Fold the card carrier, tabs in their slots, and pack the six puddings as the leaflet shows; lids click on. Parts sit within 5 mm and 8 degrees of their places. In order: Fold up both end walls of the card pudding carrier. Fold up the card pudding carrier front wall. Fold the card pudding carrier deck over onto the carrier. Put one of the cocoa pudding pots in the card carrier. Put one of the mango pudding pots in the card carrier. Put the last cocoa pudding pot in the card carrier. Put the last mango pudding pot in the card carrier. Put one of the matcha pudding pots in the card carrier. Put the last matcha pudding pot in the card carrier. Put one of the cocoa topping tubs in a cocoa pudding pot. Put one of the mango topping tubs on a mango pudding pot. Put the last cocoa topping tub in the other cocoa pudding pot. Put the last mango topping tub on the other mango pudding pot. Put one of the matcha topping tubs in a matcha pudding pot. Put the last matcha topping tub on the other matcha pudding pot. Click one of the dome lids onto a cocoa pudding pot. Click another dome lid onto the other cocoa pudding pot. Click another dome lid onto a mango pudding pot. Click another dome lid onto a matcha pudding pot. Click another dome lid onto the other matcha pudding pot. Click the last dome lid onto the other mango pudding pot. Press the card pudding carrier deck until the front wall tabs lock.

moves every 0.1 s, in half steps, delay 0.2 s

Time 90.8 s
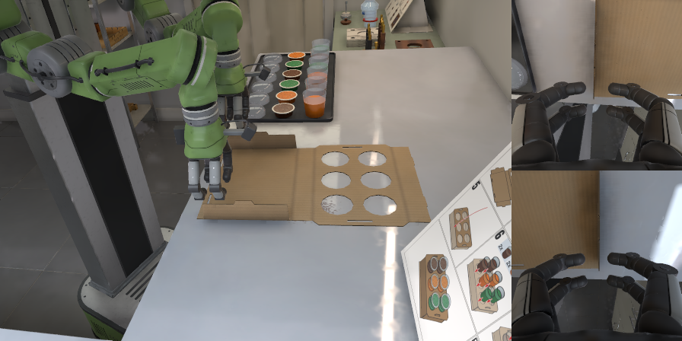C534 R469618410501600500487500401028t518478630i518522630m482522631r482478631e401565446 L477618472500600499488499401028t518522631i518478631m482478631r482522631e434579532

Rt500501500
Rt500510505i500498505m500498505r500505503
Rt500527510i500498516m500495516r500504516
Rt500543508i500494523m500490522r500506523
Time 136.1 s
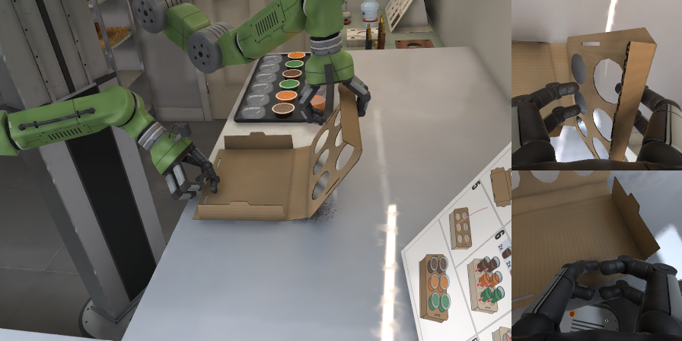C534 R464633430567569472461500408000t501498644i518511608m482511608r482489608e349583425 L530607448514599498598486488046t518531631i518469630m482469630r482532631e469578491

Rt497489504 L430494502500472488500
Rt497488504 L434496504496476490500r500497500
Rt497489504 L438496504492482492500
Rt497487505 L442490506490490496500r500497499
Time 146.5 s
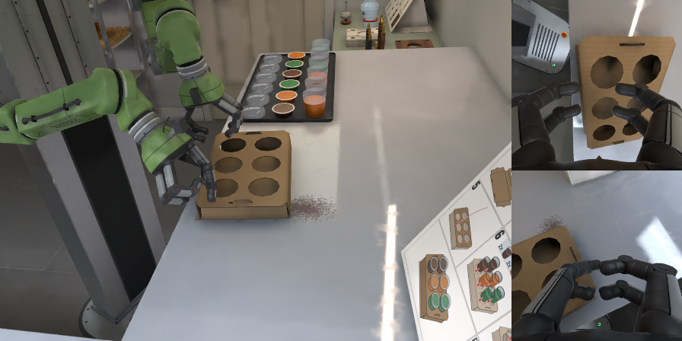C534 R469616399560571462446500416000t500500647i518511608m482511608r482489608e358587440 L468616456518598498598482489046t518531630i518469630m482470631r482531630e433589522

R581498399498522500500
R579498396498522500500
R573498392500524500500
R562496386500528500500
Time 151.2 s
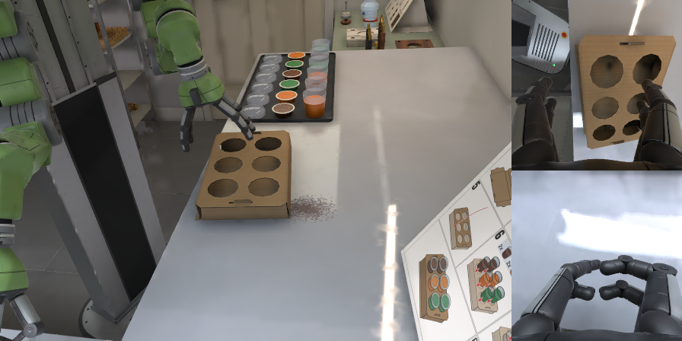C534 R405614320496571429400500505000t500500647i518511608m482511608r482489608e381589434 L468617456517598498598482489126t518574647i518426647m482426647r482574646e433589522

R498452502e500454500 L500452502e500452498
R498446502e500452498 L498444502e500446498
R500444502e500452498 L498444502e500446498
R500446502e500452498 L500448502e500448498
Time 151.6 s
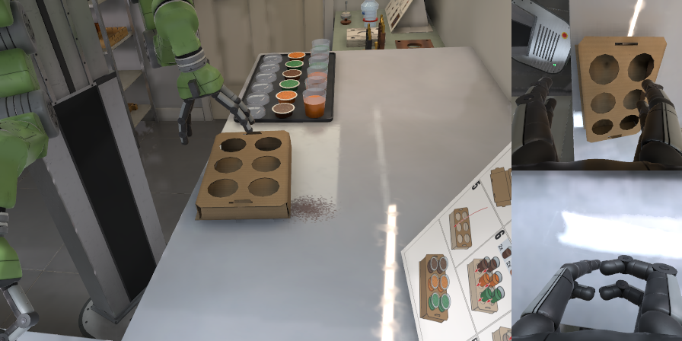C534 R405609320496571429400500505000t500500647i518511608m482511608r482489608e381584434 L468612456517598498598482489126t518574647i518426647m482426646r482574646e433583522

R500450502e500452500 L500450502e500450498
R500452500e500452500 L500452502e500452500
R498462502e500454502 L500462500e500460500
R498476502e498468504 L500478500e500476500
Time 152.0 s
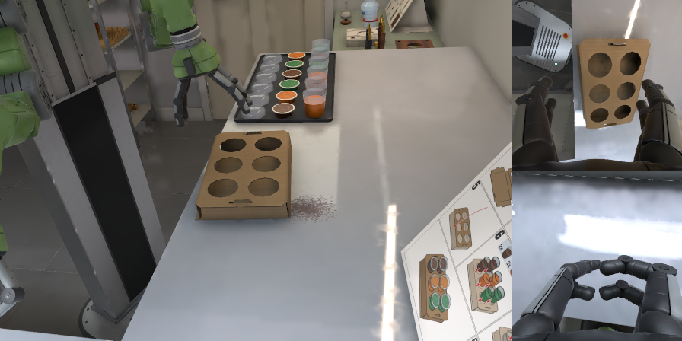C534 R405596320496571429400500505000t500500647i518511608m482511608r482489608e381574434 L468599456517598498598482489126t518574647i518426647m482426646r482574646e433572522

L498492502
hold
hold
R500498502
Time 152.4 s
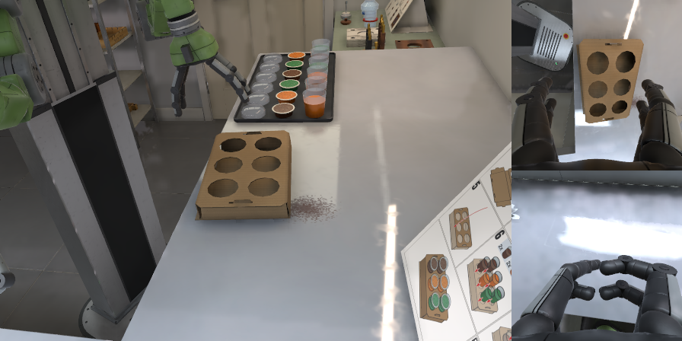C534 R404591320496571429400500505000t500500647i518511608m482511608r482489608e381567434 L468594456517598498598482489126t518574647i518426647m482426646r482574646e433566522

hold
B500500504
B498500516
B496499532
B495499548
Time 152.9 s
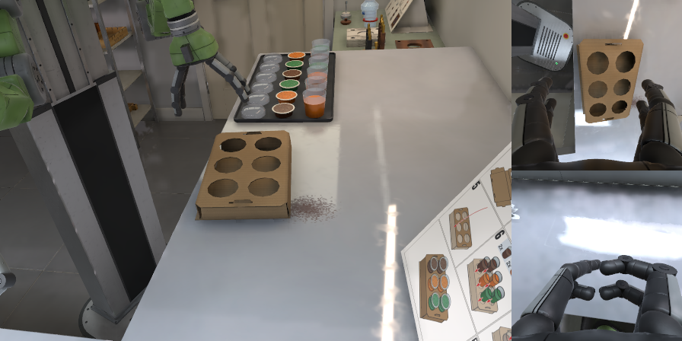C534 R405591320496571429400500505000t500500647i518511608m482511608r482489608e381567434 L468594456518598498598482489126t518574647i518426647m482426646r482574646e432566522

B494498560
B493498569
B492498572
B493499570
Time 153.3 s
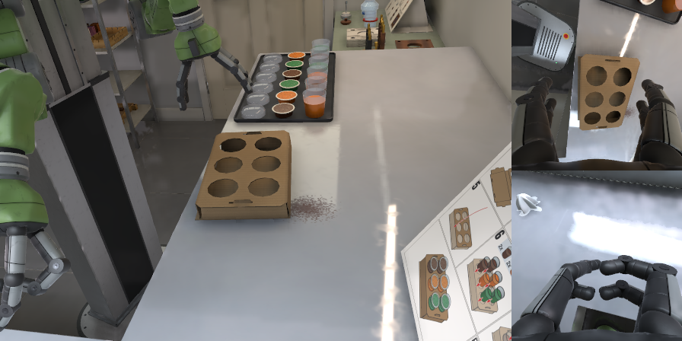C534 R424591324505571430400500493000t500500647i518511608m482511608r482489608e386567434 L469594467518598500598482501126t518574647i518426647m482426646r482574646e426566528

B493499563
B495499552
B496499537
B498499520
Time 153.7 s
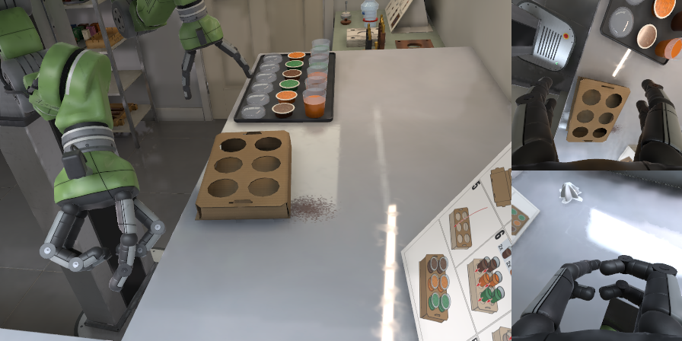C534 R452591335519571432404500473000t500500647i518511608m482511608r482489608e393567435 L468594484517598504596482521126t518574647i518426647m482426646r482574646e414566535

hold
hold
hold
hold
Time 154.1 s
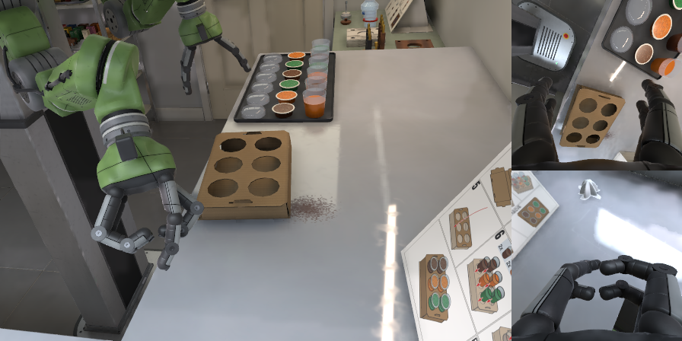C534 R462591340524571433406500466000t500500647i518511608m482511608r482489608e396567435 L467594490517598505595482528126t518574647i518426647m482426646r482574646e409566537

hold
L501500503t500499500i500501500m500501500r500499500
L515502500500502500500t500493500i500506500m500507500r500493500
L535504496499506502500t500488500i500512500m500512500r500488500e518498480
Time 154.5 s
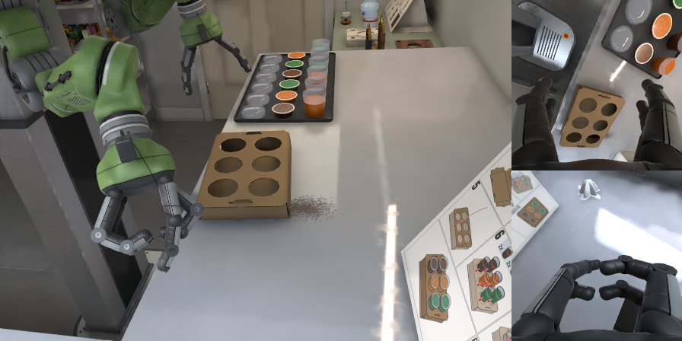C534 R462591340524571433406500466000t500500647i518511608m482511608r482489608e396567435 L468594489517598505595482527126t518574647i518426647m482426646r482574646e410566537

Re500498500 L569510494498510504500t500489500i500511500m500512500r500488500e533490467
L598514497499514506500t500491500i500510500m500511500r500489500
L616518507499516506500t500494500i500511500m500511500r500488500
L620520517498518505500t500495500i500511500m500512500r500488500
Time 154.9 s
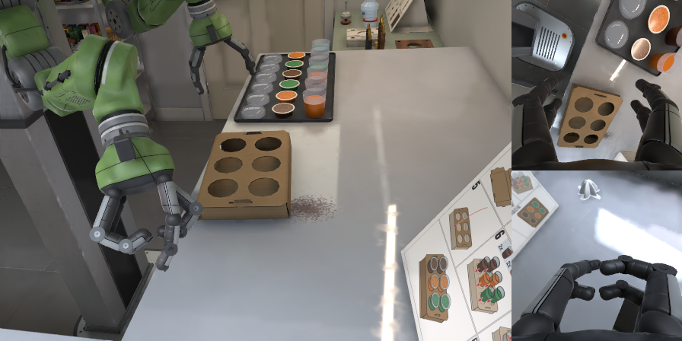C534 R462591340524571433406500466000t500500647i518511608m482511608r482489608e396567436 L475595489515599504596484524110t518563647i518437647m482437647r482563647e413566533

L619522533498520505500t500495500i500510500m500511500r500488500
L613522545498520505500t500493500i500511500m500512500r500488500
L603522563498520504500t500492500i500511500m500505500r500495500
L594520578498522504500t500492500i500504500m500505500r500495500
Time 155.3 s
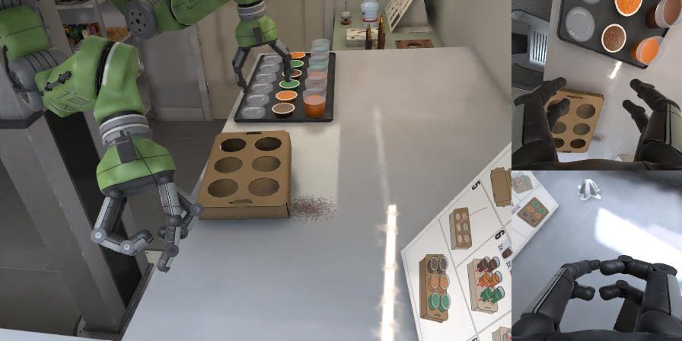C534 R462592340524571434406500466000t500500647i518511608m482511608r482489608e396567436 L499600492509600502599491511091t518556647i518449647m482451647r482549647e430565524

L583520593500522504500t500491500i500504500m500504500r500497500
L572520601500520504500t500491500i500503500
L559520606500518504500t500499499i500508499m500507499r500493499
L547518603501516503500i500501500m500501500r500499500
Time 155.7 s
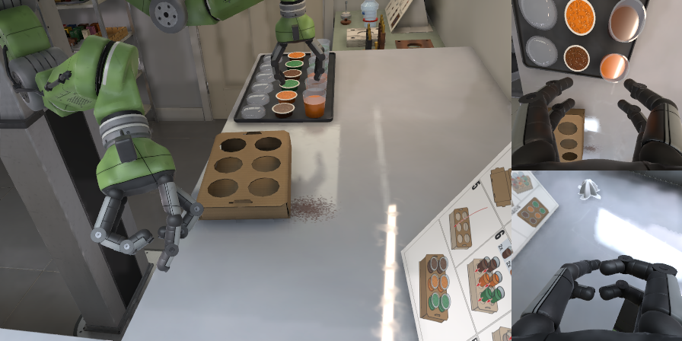C534 R462591340524571434406500466000t500500647i518511608m482511608r482489608e396567436 L519605506504600500600496496073t518546647i518457647m482458647r482542647e445562525

L531512580501512503500t500500499i500501500m500501500r500499500
L517506554502508501500t500496500i500498500m500498500r500502500
L505502527r500501500
hold
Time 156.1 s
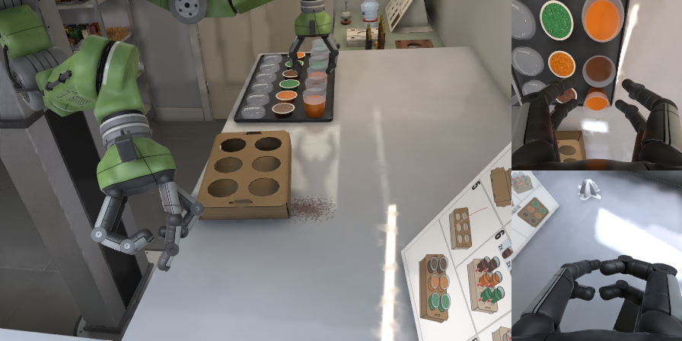C534 R462591340524571433406500466000t500500647i518511608m482511608r482489608e396567436 L530609526500600499599500485067t518544646i518461647m482461647r482539646e454559531

hold
hold
hold
hold
